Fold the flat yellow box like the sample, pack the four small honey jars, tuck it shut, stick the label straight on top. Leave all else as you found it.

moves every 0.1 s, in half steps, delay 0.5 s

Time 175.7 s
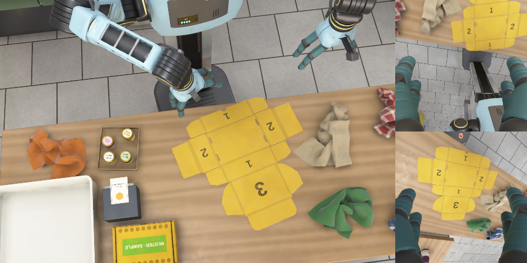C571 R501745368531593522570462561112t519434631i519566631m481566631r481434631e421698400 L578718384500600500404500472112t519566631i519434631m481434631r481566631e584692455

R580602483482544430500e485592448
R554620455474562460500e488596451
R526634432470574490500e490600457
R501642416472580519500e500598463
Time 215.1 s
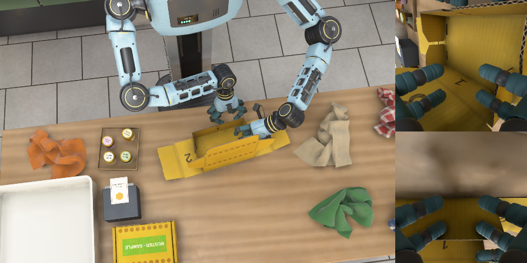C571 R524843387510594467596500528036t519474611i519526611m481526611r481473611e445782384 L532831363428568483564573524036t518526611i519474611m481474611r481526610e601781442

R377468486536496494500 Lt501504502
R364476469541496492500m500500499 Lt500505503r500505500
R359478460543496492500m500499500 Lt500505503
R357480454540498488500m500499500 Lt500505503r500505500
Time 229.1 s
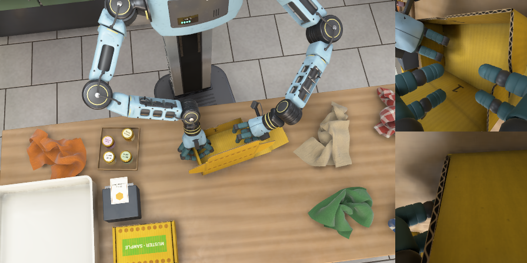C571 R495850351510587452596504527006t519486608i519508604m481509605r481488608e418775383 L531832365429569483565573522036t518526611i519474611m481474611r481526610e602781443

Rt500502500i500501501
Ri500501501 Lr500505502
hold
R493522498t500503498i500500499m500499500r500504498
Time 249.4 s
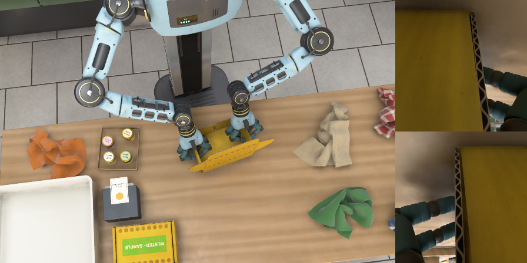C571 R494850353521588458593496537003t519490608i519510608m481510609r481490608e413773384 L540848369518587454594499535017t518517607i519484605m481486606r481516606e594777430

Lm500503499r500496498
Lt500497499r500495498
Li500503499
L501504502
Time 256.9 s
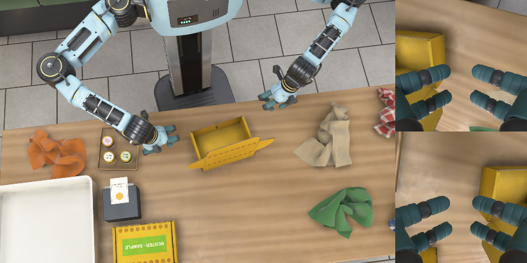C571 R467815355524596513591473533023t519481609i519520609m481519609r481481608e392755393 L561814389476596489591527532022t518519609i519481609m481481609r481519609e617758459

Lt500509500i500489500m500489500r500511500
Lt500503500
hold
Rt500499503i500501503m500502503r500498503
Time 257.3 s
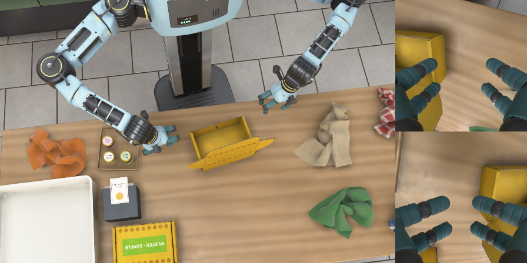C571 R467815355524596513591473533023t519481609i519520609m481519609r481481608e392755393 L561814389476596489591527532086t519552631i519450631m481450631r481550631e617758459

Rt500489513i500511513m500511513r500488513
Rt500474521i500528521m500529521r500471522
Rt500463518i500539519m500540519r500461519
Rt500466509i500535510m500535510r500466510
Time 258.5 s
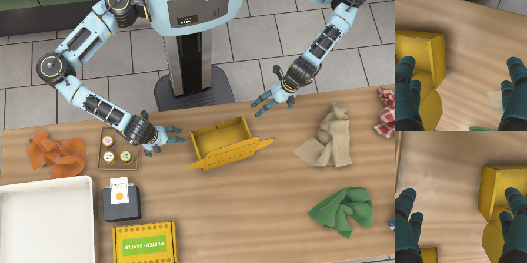C571 R467815355524596513591473533112t519435631i519565631m481565631r481435631e392755393 L561814389476596489591527532112t519566631i519434631m481434632r481566631e617758459

R387530570475506515500t500512500i500489500m500489500r500511500
R385530571478506517500t500512500i500489500m500489500r500512500
R387528568478506519500t500513500i500488500m500488500r500512500
R387528568478506519500t500512500i500489500m500488500r500512500
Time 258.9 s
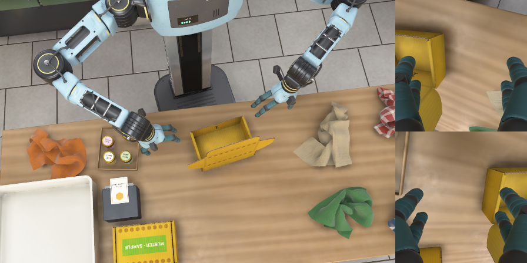C571 R460818358521598505592478532092t519447631i519555631m481554631r481446631e386755399 L561815389475596490591527532112t519566631i519434631m481434632r481566631e617758459

R407522558484504515500t500505500i500489500m500488500r500512500e466472604
R441512540t500505500i500490500m500495500r500505500
R473504520495500506500i500495500m500495500r500505500
Rt500501500i500499500m500498500r500502500
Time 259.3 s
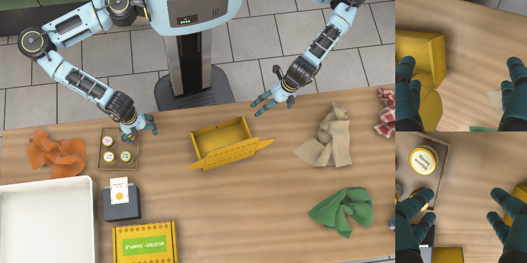C571 R441823369513599491595491531065t519461631i519542631m481542631r481458631e374751417 L561814389476596489591527532112t519566631i519434631m481434632r481566631e617758459

Rt500505499i500493498m500490498r500510498 L500500500
Rt500501500i500499500m500499500r500501500
Rt500505499i500493499m500494499r500506499
R501514498t500499501i500501501m500502501r500498501
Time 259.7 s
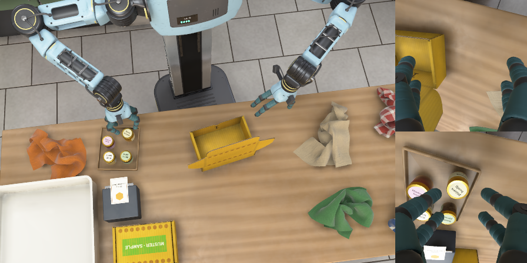C571 R430826376506598483595499530046t519469631i519531631m481532631r481468631e370747431 L561814389476596489591527532112t519566631i519434631m481434632r481566631e617758459

R502542487i500501500m500502500
R505562480
R504564484t500499500
R502558493r500499500
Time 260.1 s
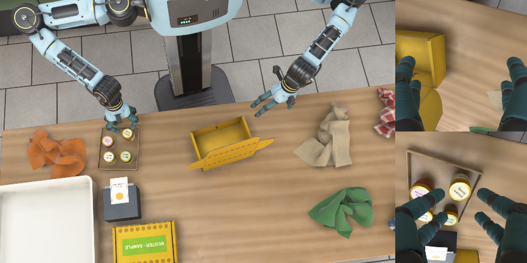C571 R429826376505598483595500530039t519472631i519528631m481527631r481473631e370747431 L561814389476596490591527532112t519566631i519434631m481434632r481566631e617758458

R502552499
R501542502t500512499i500488500m500488500r500513499
R501528504t500512500r500513500
R501514502t500511500i500489500m500488500
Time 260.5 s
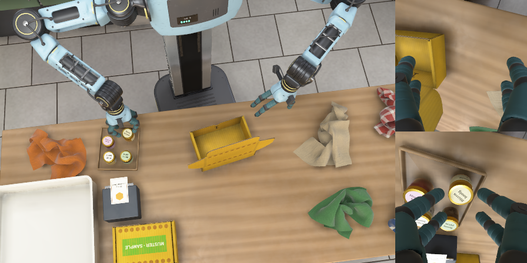C571 R430834373505599484595500530041t519471631i519529631m481529631r481471631e371749426 L561814389476596489591527532112t519566631i519434631m481434632r481566631e617758458

R501506502t500501499i500497499m500496499r500504498
Rt500505497i500491496m500489496r500513495
Rt500511495i500483492m500481492r500521491
Rt500512495i500481492m500479491r500523490
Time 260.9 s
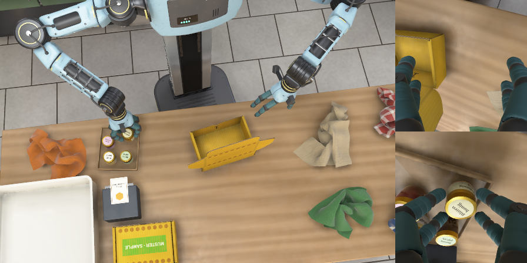C571 R430841373505598484595500530026t519479631i519521631m481522631r481479631e372751422 L561814389476596489591527532112t519566631i519434631m481434632r481566631e617758458

Rr500523490
hold
hold
R499456502m500479491
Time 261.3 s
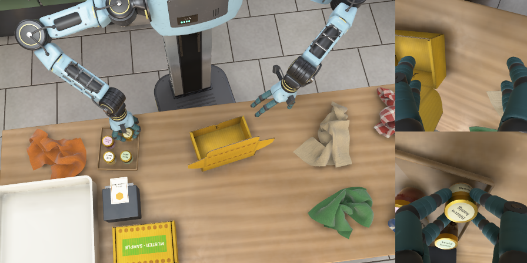C571 R430842373505598483595500530019t519482630i519517630m481520631r481480631e373751422 L561814389476596489591527532112t519566631i519434631m481434632r481566631e617758458

R502412501
R520380498t499505499i500490496m500486495r500516494
R546378499t499506498i500488495m500484494r500518493
R586408494t499508497i500485494m500482492r500520491
R623446487t500510496i500483493m500479491r500523490
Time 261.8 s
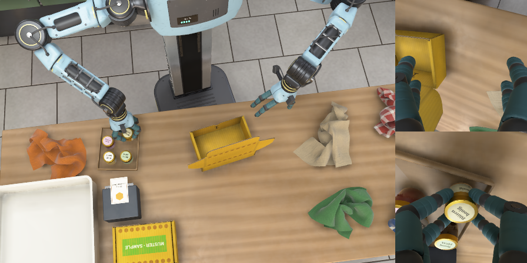C571 R430841373505598483595500530017t519483629i519517630m481519630r481481630e372751423 L561814389476596489591527532112t519566631i519434631m481434632r481566631e617758458

R649476482e572538354
R661492482e595536345
R664498484
R664498486
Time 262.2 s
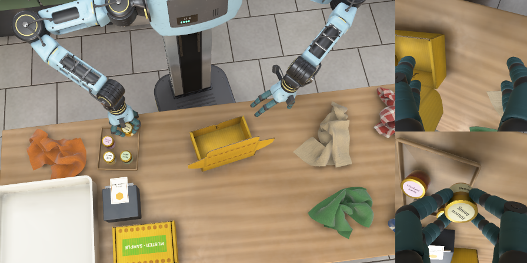C571 R436823373505598483595500530018t519483629i519517630m481519630r481480630e372749424 L561814389476596489591527532112t519566631i519434631m481434632r481566631e617758458

R665500487
R666500485
R666500485
R666500485
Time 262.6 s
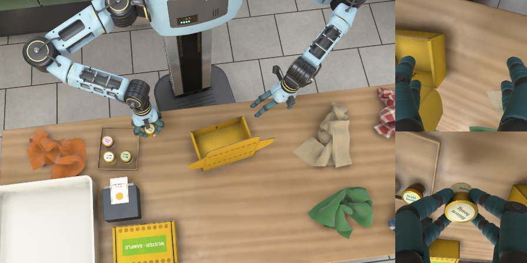C571 R460821369505599484595500530017t519484629i519517630m481519630r481481630e385755400 L561814388476596490591526532112t519566631i519434631m481434632r481566631e617758458

R664502486e659514454
R664502486e662510470
R664500484e660502485
R654500486
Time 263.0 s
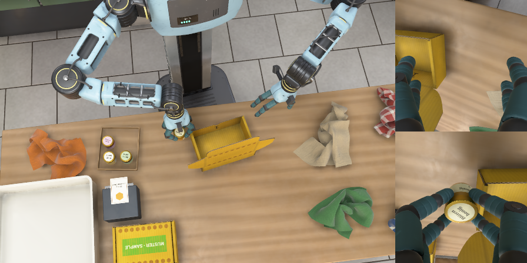C571 R486821366504599484595501530017t519484629i519517630m481519630r481481630e408760382 L561814389476596489591526532112t519566631i519434631m481434632r481566631e617758459

R612500490
hold
R522498498
hold
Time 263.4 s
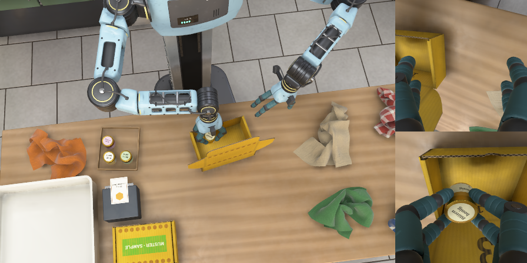C571 R513822363504599484595501530017t519484629i519517630m481519630r481481630e434762376 L561814389476596489591526532112t519566631i519434631m481434632r481566631e617758459

hold
Rt499508497i501483493m501478490r501523490
hold
hold
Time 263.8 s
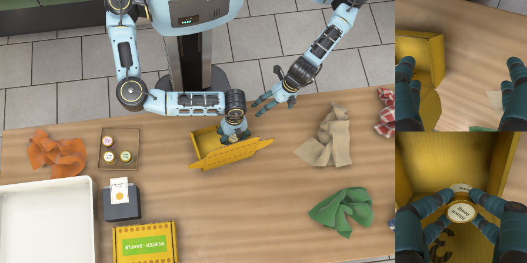C571 R527822362504599484595501530017t519484629i519517630m481519630r481481630e448762377 L562815389475596489591527532112t519566631i519434631m481434632r481566631e617758459

R496534501
R496568501
R496596501
R499600502
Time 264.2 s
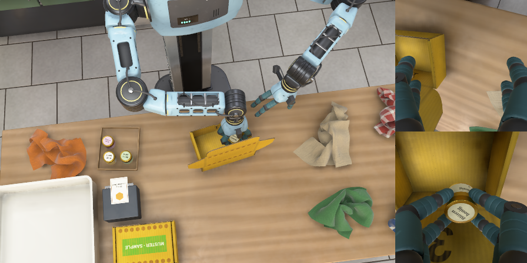C571 R528822361505598483595500530017t519483629i519517630m481519630r481481630e448762377 L561814389475596489591527532112t519566631i519434631m481434632r481566631e617758459

R499582502
R497558503
R497532503
R497518503t499506498i501487495m501484493r501518493
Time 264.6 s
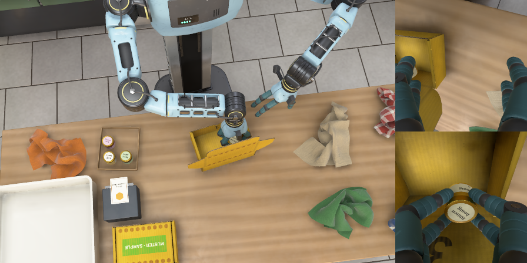C571 R528830361505598483595500530017t519483629i519517629m481519630r481481630e449766378 L561814389475596489591527532112t519566631i519434631m481434632r481566631e617758459

Rt500502499i500496498m500494498r500506498
Rt500499500i500501500m500501500r500499500
Rt500497500i500503500m500503500r500497500
Rt500495500i500505500m500505500r500495500
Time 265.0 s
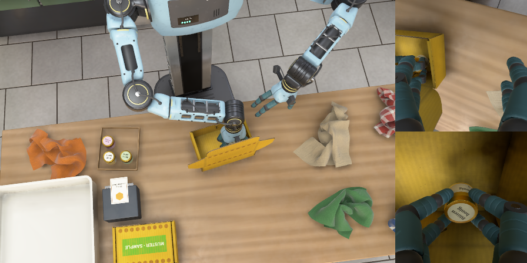C571 R528842361505598483595500530017t519483629i519517629m481519630r481481630e450771380 L561814389475596489591527532112t519566631i519434631m481434632r481566631e617758459

Rt500491501i500510501m500508500r500492500
Rt500490501i500510501r500493500
Rt500494501i500506501r500496500
Rm500502501
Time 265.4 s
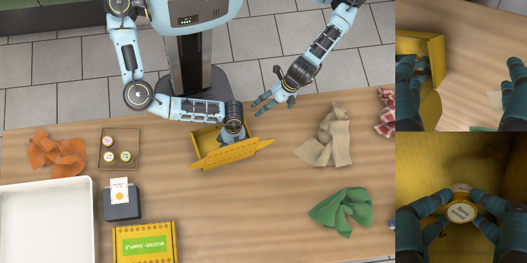C571 R528843362505598483595500530021t519481629i519519630m481521630r481478631e450772380 L561814389475596489591527532112t519566631i519434631m481434632r481566631e617758459

hold
hold
hold
R498454501
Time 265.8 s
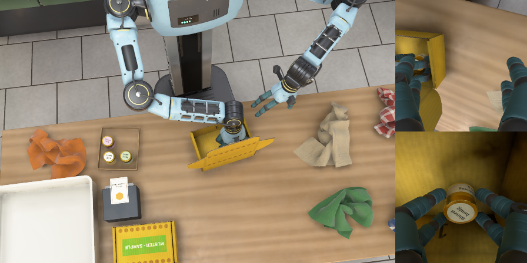C571 R528843361505598483595500530040t519471630i519528631m481528630r481471631e450772380 L561815389475596489591527532112t519566631i519434631m481434632r481566631e617758459

R492412502e485456484
R466392504
R431400507
R390432509
R359464510
R338488510
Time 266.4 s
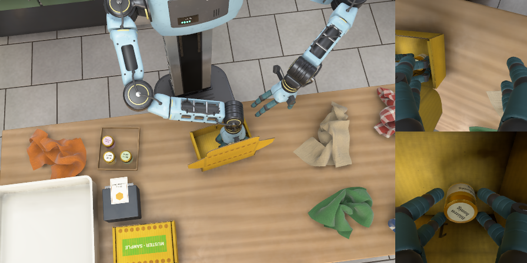C571 R528840361505598483595500530041t519471630i519528631m481529631r481471631e449769379 L561815389475596489591527532112t519566631i519434631m481434632r481566631e617758459

R331498512
R329502514
R327502515e345476562
R327502515
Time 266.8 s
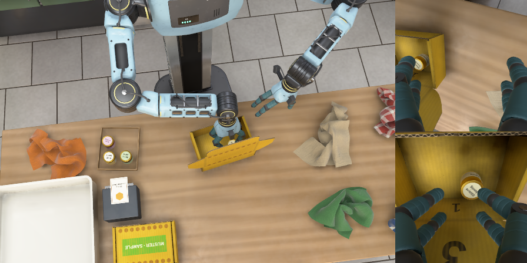C571 R517825362506598483595500530041t519471630i519528631m481529631r481471631e434763376 L561815389475596489591527532112t519566631i519434631m481434632r481566631e617758459

R327502515
R329504514
R329504514
R327504515
